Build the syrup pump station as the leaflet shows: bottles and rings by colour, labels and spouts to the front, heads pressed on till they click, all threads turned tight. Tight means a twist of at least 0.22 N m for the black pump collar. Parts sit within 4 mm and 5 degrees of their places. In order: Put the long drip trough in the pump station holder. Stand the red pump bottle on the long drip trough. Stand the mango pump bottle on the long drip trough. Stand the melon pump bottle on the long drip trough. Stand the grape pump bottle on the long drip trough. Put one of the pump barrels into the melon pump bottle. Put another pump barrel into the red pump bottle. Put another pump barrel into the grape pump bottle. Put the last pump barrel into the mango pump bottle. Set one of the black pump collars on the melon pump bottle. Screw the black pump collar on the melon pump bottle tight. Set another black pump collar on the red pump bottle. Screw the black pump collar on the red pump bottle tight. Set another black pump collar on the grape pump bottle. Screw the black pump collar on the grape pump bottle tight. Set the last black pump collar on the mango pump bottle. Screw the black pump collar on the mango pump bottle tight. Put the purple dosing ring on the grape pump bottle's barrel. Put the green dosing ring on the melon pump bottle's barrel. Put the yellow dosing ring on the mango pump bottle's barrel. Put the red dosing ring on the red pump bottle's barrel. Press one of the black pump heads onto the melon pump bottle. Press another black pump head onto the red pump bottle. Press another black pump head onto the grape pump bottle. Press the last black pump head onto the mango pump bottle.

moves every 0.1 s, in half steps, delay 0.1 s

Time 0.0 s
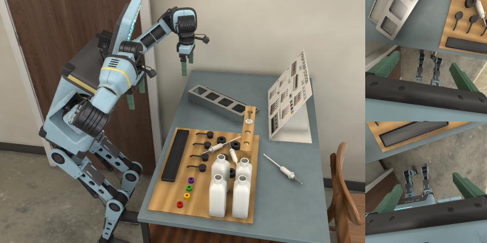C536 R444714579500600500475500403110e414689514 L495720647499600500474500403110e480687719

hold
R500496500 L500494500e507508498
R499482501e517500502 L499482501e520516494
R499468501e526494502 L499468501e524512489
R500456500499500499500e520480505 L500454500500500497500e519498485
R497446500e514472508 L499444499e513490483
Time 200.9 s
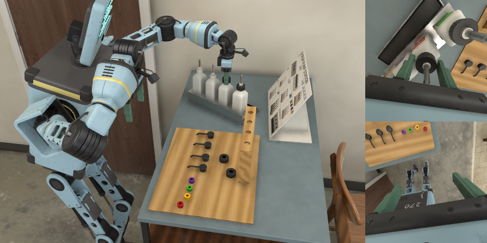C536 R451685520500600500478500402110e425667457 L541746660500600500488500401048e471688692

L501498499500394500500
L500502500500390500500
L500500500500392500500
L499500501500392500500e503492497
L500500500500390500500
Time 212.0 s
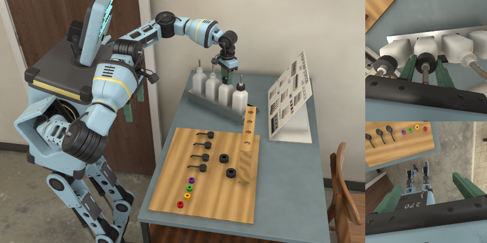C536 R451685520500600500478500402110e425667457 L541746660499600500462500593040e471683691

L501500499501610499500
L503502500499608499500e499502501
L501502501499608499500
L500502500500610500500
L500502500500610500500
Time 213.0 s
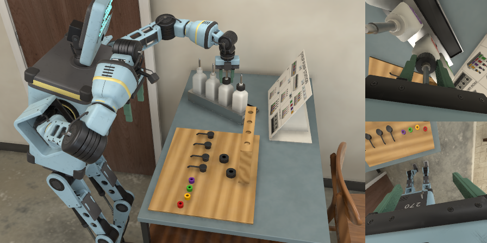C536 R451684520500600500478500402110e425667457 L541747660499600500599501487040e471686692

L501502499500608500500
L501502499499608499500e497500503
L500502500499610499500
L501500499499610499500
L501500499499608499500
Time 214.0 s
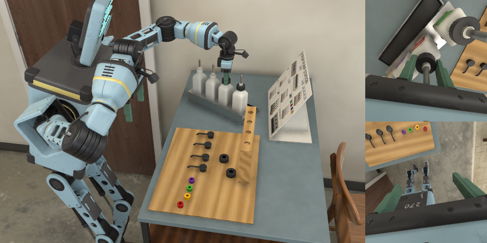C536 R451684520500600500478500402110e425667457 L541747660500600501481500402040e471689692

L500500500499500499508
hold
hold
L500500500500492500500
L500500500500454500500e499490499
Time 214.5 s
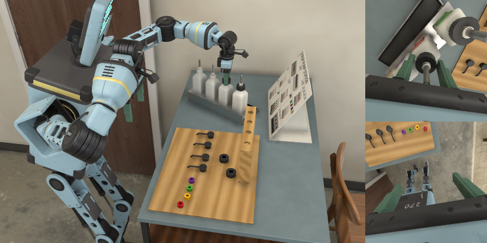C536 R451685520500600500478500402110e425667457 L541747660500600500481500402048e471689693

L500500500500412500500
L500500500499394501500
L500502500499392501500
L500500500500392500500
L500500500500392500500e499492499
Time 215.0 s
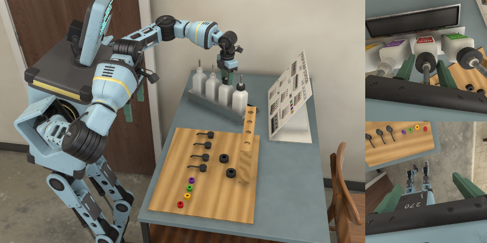C536 R451685520500600500478500402110e425667457 L541747660500600500554500416048e471688692

L500500500500390500500
L500500500500390500500
L500502500500392500500
L500500500500392500500e497492500
L500500500500390500500
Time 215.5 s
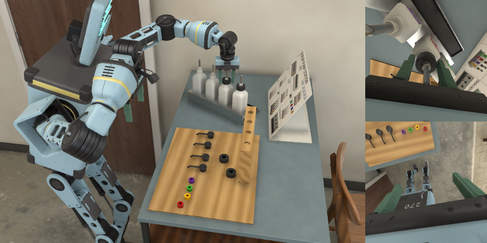C536 R451685520500600500478500402110e425667457 L541747660500600500600500504048e471687692

L500500500500390500500
L500498500499392499500
L500500500499392499500e497488500
L500500500500390500500
L500500500500392500500
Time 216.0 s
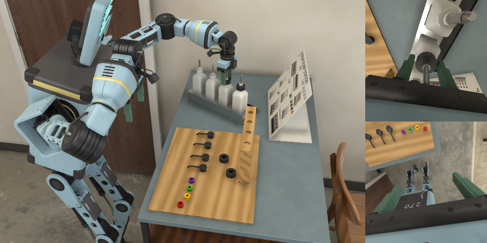C536 R451685520500600500478500402110e425667457 L541747660500600500547500588048e471684692

L500500500499392501500
L500500500499390501500
L500500500500392500500
L500500500500392500500e500490497
L500500500500390500500
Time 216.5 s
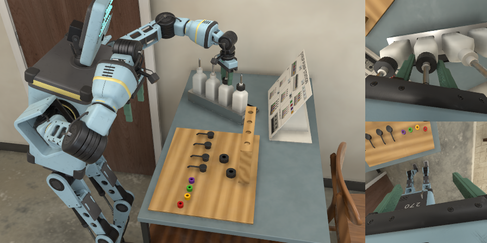C536 R451685520500600500478500402110e425667457 L541747660500600500448500585048e471684691

L501500499500398500500
L499502499500438500500
L500500500500478500500
hold
L500500500500500500483
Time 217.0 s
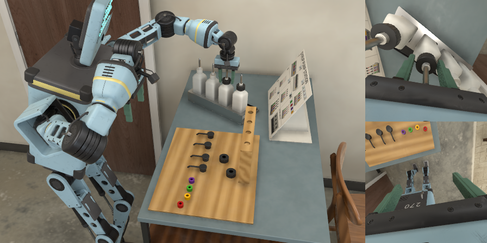C536 R451685520500600500478500402110e425667457 L541747660500600500405500531048e471682691

hold
hold
hold
L500500500500508500500
L500500500500542500500
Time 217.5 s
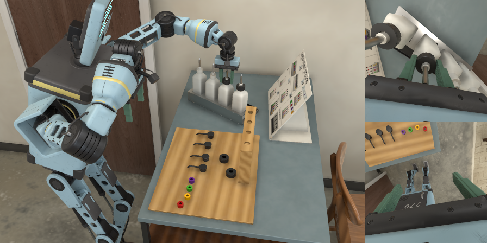C536 R451685520500600500478500402110e425667457 L541747660500600500405500531040e471682691

L500500500500580500500e500500500
L500500500500596500500
L500500500500598500500
L500500500500600500500
L501500501501600499500
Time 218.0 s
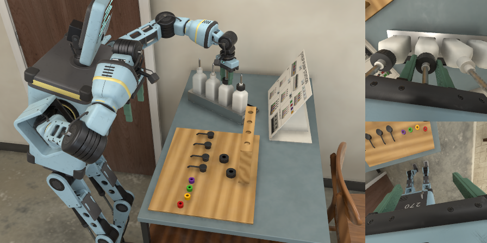C536 R451685520500600500478500402110e425667457 L541747660500600500447500585040e471683691

L501500501501600499500
L500500500500600500500e500500500
L500500500500598500500
L500500500501600499500
L501500501501600499500
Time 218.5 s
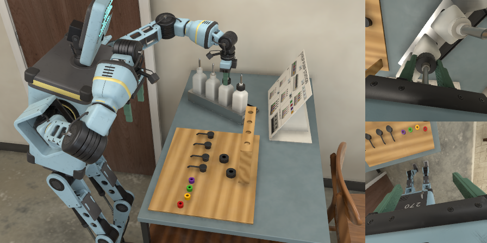C536 R451685520500600500478500402110e425667457 L541747660499600500538500592040e471685691

L501500501500598500500
L501500501500598500500e500502500
L501500501500600497500
L500500500500600497500
L500500500501600499500
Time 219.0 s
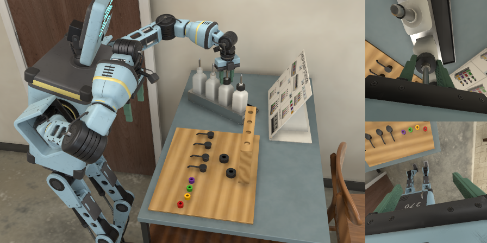C536 R451684520500600500478500402110e425667457 L541747660499600500597501523040e471686692

L503500500501600499500e500498500
L501500499500594500490
L501500499500560500500
L500500500499524499500
L500500500
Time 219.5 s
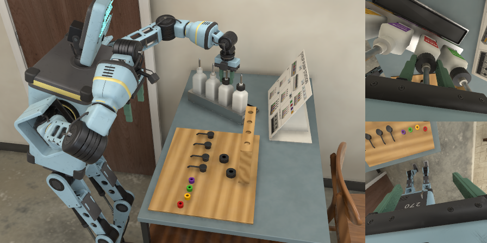C536 R451685520500600500478500402110e425667457 L541747660500600500584501446040e471687692

hold
hold
hold
L500500500500494500500
L500500500500488500510
L500500500500490500500
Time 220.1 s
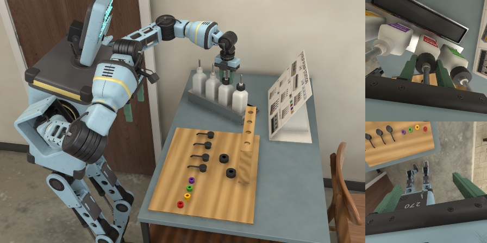C536 R451685520500600500478500402110e425667457 L541747660500600500585500447040e471687692

hold
hold
L500498500
L500484500
L500462500
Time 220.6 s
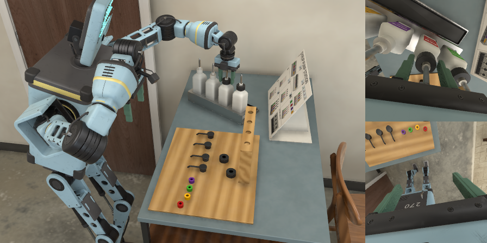C536 R451685520500600500478500402110e425667457 L541747660500600500586500450050e471687692

L500434500
L499414499
L497420494500502500500
L494442486500506500510e497472492
L484478464501516501500
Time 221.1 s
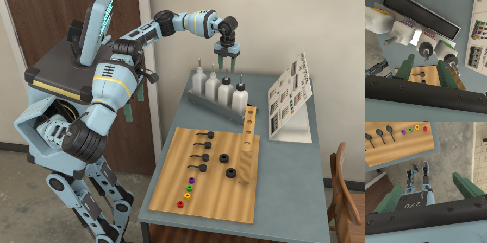C536 R451685520500600500478500402110e425667457 L541728659500600500586500449050e470681691

L478510439501526501500
L477538422500532500500
L483546413499534499500
L488550410500536500500
L495552408500538500500e532508456
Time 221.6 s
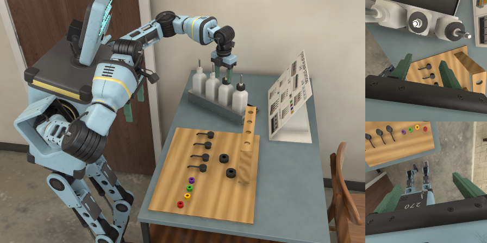C536 R451685520500600500478500402110e425667457 L535734640500600500569500428060e472681688

L499552409500536500500
L499554409500536500500
L498554408500536500500
L497554410500536500500
L494554410499536499500
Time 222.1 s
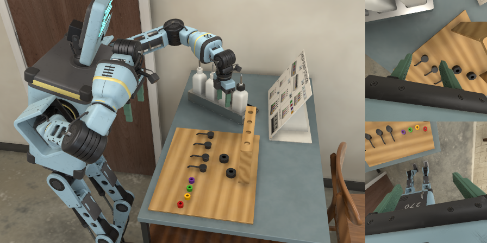C536 R451685520500600500478500402110e425667457 L534749615500600501539501408060e481685674

L494554410499536499500
L497554410500536500500e524522427
L498554408500534500500
L498554408500534500500
L498554411500534500500
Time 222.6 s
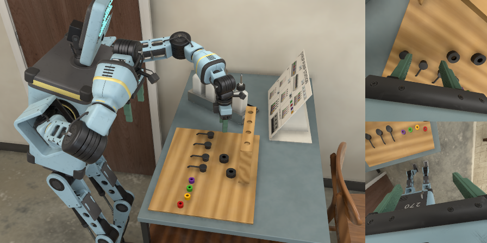C536 R451685520500600500478500402110e425667457 L532764590500600501506501400060e488692654

L498554411499534499500
L498550417499532499500
L499538436500524500500
L500524459500516500500
L501510482
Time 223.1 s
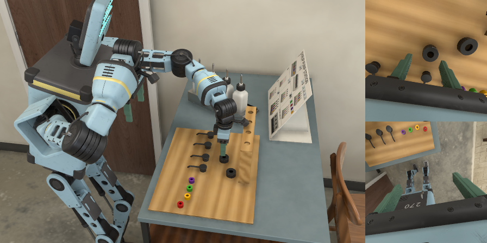C536 R451685520500600500478500402110e425667457 L531777569500600500478500402060e489702632

L498504496499502499500
hold
hold
hold
hold
L503510500
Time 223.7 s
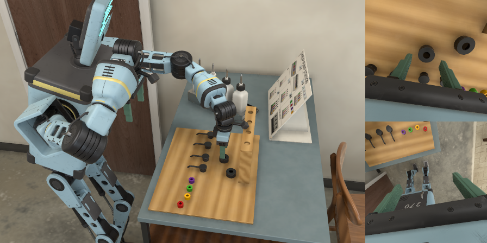C536 R451685520500600500478500402110e425667457 L531778567500600500476500403060e489704629

L506524500501500501500
L504536498
L501540499
L500536500
L500526500
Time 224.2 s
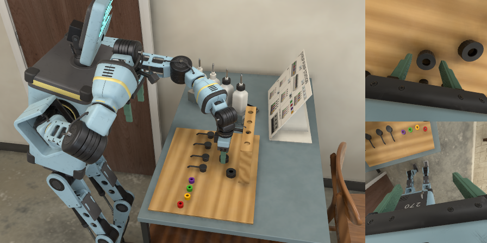C536 R451685520500600500478500402110e425667457 L532786567499600500476500403060e488708627

L500514500
hold
hold
L500500500500500500471
hold
hold
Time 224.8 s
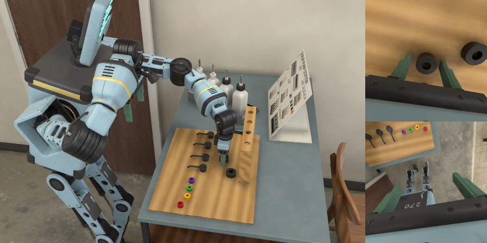C536 R451685520500600500478500402110e425667457 L532788567500600500476500403053e488710626

hold
hold
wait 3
L500482500
L500464503500498500500
L498448523500488500500
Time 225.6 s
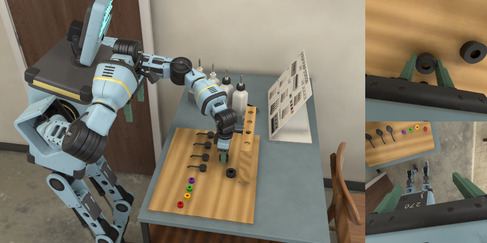C536 R451685520500600500478500402110e425667457 L532786567500600500476500403040e488709626

L496440545500478500500
L497440562500470500500e506450573
L494450571499466501500e501454575
L491454574499464501500
L494452574501464501500
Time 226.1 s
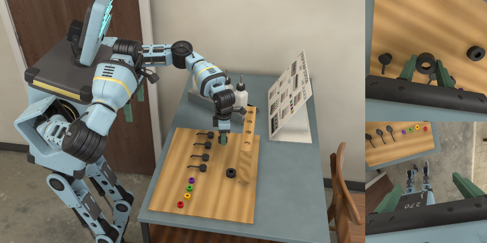C536 R451684520500600500478500402110e425667457 L531771582500600500501500400040e490698642

L494454574501464501500
L494454574500464500500
L493452575500462500500
L493452575501462501500
L494454574499464501500
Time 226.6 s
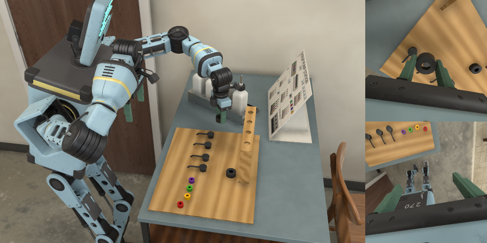C536 R451685520500600500478500402110e425667457 L530758602500600500536500407040e486689663

L494454574500464500500
L494454574501464501500
L494454574501464501500e468476552
L494456574500464500500e467478551
L494456574500464500500e465484549
